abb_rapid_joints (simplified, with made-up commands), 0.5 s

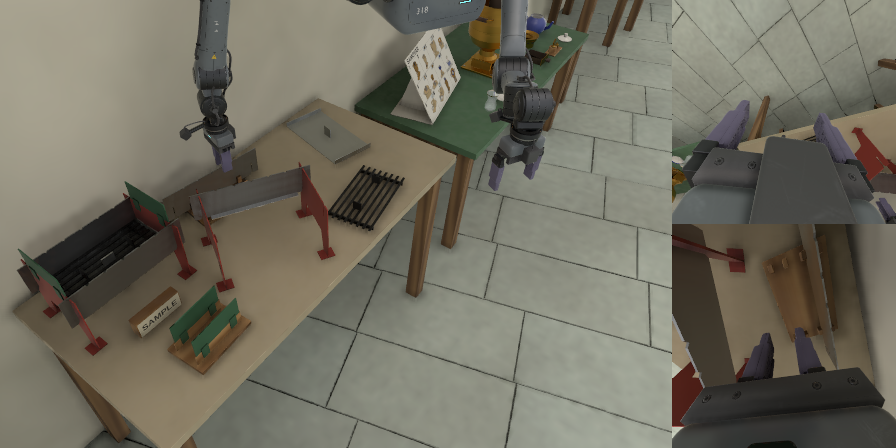R joints 11 112 -99 104 -3 8 -16, 22 -652 940, 0 0 -100, -98 -22 0, 32. L joints 35 -16 -31 77 14 -115 21, 533 -46 1071, 0 0 -100, 0 -100 0, 94. Torso joints 564. Base. Camera 1305 -846 1937, -65 28 -71, 40 92 -1
T_ROB_R: MoveAbsJ [11.1,112.1,-99.2,104.0,-2.8,7.7,-16.3], v10, fine, tool0;
T_ROB_R: g_MoveTo 31.8;
T_ROB_L: MoveAbsJ [35.2,-15.9,-31.0,76.6,14.5,-115.0,20.8], v10, fine, tool0;
T_ROB_L: g_MoveTo 94.0;
Set_torso [563.7];
Set_base [0.0,0.0,0.0];

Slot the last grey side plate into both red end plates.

T_ROB_R: MoveAbsJ [8.3,101.3,-112.7,90.0,14.0,11.0,-22.7], v200, fine, tool0;
T_ROB_L: MoveAbsJ [35.2,-15.9,-31.0,76.5,14.5,-115.0,20.8], v10, fine, tool0;
Set_base [-0.1,0.1,0.0];
